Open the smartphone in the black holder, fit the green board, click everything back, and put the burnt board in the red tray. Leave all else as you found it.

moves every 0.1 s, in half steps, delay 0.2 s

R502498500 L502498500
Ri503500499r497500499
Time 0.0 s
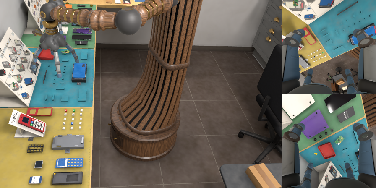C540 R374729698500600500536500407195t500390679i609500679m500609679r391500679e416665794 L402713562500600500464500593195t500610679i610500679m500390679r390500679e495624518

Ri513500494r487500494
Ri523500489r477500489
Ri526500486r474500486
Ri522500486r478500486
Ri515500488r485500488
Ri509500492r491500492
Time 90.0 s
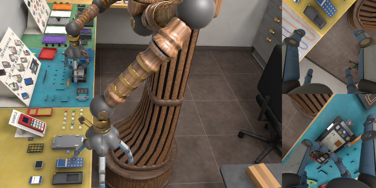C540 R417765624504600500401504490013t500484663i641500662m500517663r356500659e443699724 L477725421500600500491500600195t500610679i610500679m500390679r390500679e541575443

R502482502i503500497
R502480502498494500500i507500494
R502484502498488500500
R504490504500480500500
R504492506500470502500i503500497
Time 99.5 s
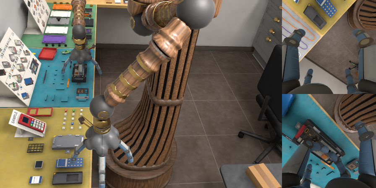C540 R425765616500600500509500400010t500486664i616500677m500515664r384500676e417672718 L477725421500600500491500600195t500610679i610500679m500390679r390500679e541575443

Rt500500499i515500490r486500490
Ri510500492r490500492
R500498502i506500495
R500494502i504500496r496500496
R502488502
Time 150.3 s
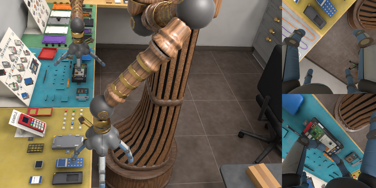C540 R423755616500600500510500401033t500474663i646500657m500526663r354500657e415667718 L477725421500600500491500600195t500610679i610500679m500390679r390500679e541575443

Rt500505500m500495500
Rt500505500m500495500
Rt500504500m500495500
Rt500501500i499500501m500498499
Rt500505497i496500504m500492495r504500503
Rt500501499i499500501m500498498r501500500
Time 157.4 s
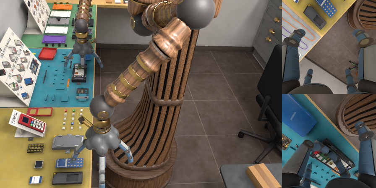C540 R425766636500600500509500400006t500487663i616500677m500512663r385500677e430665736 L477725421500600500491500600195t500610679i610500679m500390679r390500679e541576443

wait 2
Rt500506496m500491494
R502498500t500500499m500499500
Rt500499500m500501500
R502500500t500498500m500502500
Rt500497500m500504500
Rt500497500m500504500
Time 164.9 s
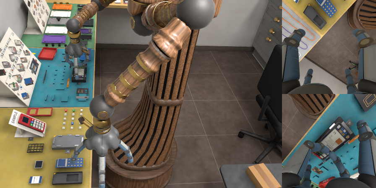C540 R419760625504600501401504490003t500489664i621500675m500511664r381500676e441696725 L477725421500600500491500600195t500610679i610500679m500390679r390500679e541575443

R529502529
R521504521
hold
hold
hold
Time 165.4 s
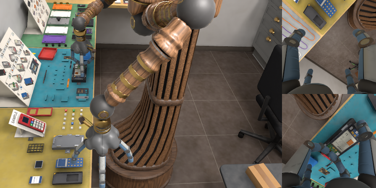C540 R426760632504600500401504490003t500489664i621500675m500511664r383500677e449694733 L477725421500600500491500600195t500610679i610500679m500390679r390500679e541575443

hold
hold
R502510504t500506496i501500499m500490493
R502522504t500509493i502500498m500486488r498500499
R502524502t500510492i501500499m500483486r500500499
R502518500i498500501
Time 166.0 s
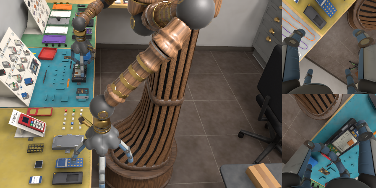C540 R425761632504600501401504490003t500489664i621500675m500511664r383500677e449694733 L477725421500600500491500600195t500610679i610500679m500390679r390500679e541575443

R502510502i495500502r502500500e498498502
Rt500511491
hold
Ri493500503
Ri507500496r495500497
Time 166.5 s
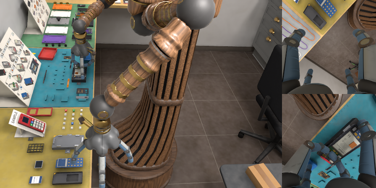C540 R426765632504600500401504490003t500489664i623500674m500511664r384500676e450694733 L477725421500600500491500600195t500610679i610500679m500390679r390500679e541575443

Ri509500495r493500496
R502500504502502502500i509500495r492500496
R502500502i509500494r491500495
Rr492500495
Ri505500496r494500496
Ri505500496r494500496
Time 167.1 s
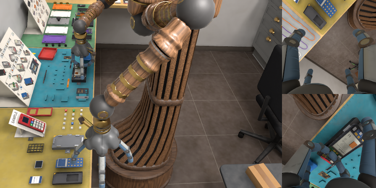C540 R426766632503600500400503491003t500489664i631500668m500511664r376500672e450695733 L477725421500600500491500600195t500610679i610500679m500390679r390500679e541575443

Rr493500495
hold
hold
R500502502
R500504502
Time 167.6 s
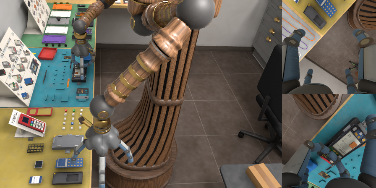C540 R426766632503600500400503491003t500489664i638500663m500511664r366500665e450695733 L477725421500600500491500600195t500610679i610500679m500390679r390500679e541575443

R502508502
R502510502
R502514502
R502516502r495500496
hold
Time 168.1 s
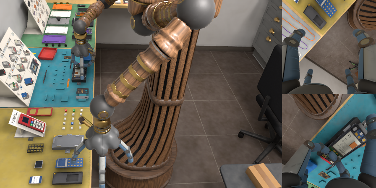C540 R425766632503600500400503491003t500489664i639500663m500511663r364500664e450695733 L477725421500600500491500600195t500610679i610500679m500390679r390500679e541575443

hold
R500510502
R500504502t500507495
R500500502m500488492
R502496502
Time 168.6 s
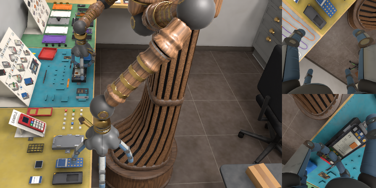C540 R426766632503600500400503491003t500489663i639500663m500512663r360500661e450695733 L477725421500600500491500600195t500610679i610500679m500390679r390500679e541575443

R502496502
R502496502
hold
hold
Rt500504498m500494496
R502498502t500499500m500499500
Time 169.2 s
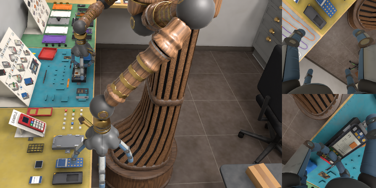C540 R425766632503600500400503491003t500489664i639500663m500511664r360500660e450695733 L477725421500600500491500600195t500610679i610500679m500390679r390500679e541575443

Rm500501500
Rt500498500m500502500
Rt500497500m500503500
Rt500497500i502500498m500504500r498500499
Rt500498499i505500497m500502499r496500498
Ri505500497
Ri504500497r497500499
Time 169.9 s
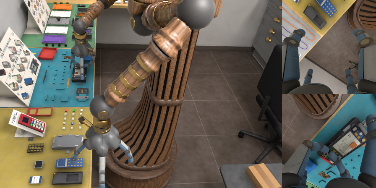C540 R425766632503600500400503491007t500486664i639500663m500513664r360500660e450695733 L477725421500600500491500600195t500610679i610500679m500390679r390500679e541575443

Ri502500498r499500500
R502496502r499500500
R502492502i504500496
R500486502
R500476502
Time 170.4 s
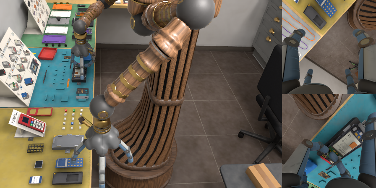C540 R426766632503600500400503491010t500485663i643500661m500515663r354500658e450695733 L477725421500600500491500600195t500610679i610500679m500390679r390500679e541575443

R502462502i505500496
R504452502
R502466502i503500497
hold
hold
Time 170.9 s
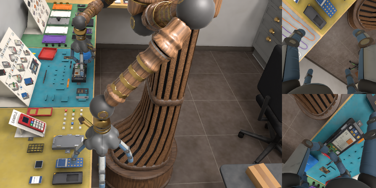C540 R425757632503600500400503491010t500485663i646500658m500515663r354500658e448693733 L477725421500600500491500600195t500610679i610500679m500390679r390500679e541575443

hold
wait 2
Rt500496503m500504503
Rt500476515m500525515
Rt500448520m500559521
Rt500428515m500581514
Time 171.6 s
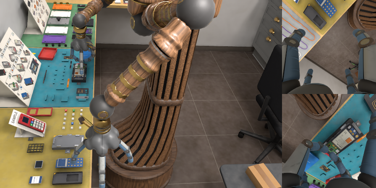C540 R425756632503600500400503491011t500484663i646500657m500515663r354500658e448693733 L477725421500600500491500600195t500610679i610500679m500390679r390500679e541575443

Rt500436503m500566502
Rt500455495m500544494
hold
hold
Rt500497499
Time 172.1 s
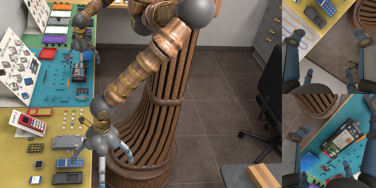C540 R425756632503600500400503491181t500400682i646500657m500600681r354500658e448693733 L477725421500600500491500600195t500610679i610500679m500390679r390500679e541575443

hold
R502498502500498500500t500512500m500496500
R502498502500494500500t500515500m500490500
R502496502500490500500t500512500m500488500
R502494502500484500500t500506500m500489500
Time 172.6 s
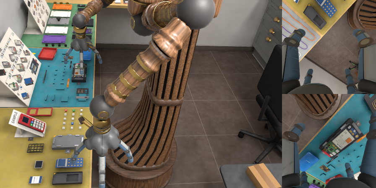C540 R425756632503600500401503490195t500390679i646500657m500609679r354500658e448693733 L477725421500600500491500600195t500610679i610500679m500390679r390500679e541575443

R500494502498480500500t500504500m500489500
R500494500498480500500t500504500m500489500
R500494498500480500500t500505500m500489500
R500492498500480500500t500507500m500489500
R498492498500480502500t500507500m500489500
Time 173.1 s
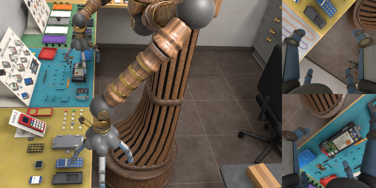C540 R425755632503600500403503475163t500408679i646500657m500590679r354500658e445689734 L477725421500600500491500600195t500610679i610500679m500390679r390500679e541575443

R498494496500480502500t500507500m500489500e476478497
R498494494500480500500t500507500m500488500
R498494494498480500500t500508500m500488500
R498494494498480500500t500508500m500488500
R498496492500480500500t500508500m500488500
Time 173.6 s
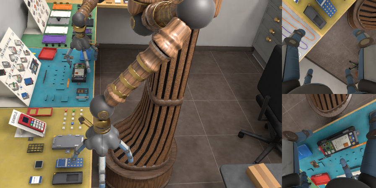C540 R424753631502600501410503456136t500418679i646500657m500574679r354500658e439684733 L477725421500600500491500600195t500610679i610500679m500390679r390500679e541575443

R496496492500480500500t500508500m500488500
R496496490500480500500t500510500m500488500
R496496490498480500500t500511500m500487500
R496498488498480502500t500512500m500487500
R494498488500480502500t500512500m500487500
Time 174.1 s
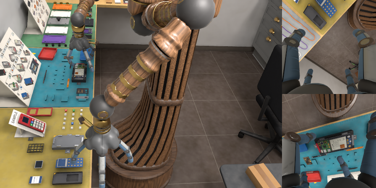C540 R423752628502600501419503441108t500430679i646500657m500558679r354500658e433681730 L477725421500600500491500600195t500610679i610500679m500390679r390500679e541575443

R494498488500480500500t500513500m500487500
R494498488500480500500t500513500m500487500
R494498488498480500500t500513500m500487500
R494498486498480500500t500513500m500494500
R494498488500482500500t500513499m500493499
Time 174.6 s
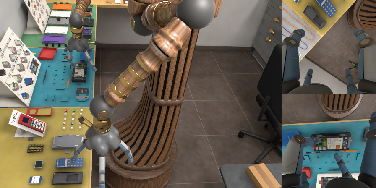C540 R421752624501600502434502425066t500451679i646500657m500537679r354500658e428678727 L477725421500600500491500600195t500610679i610500679m500390679r390500679e541575443

R496498488500482502500t500513499
R496500488498480502500t500502499i499500501m500495498
R496500490498480500500t500505497i496500504m500487495r502500502
R496498492500480500500t500503500i500500501m500499500r500500499
R494498492500480500500t500502501
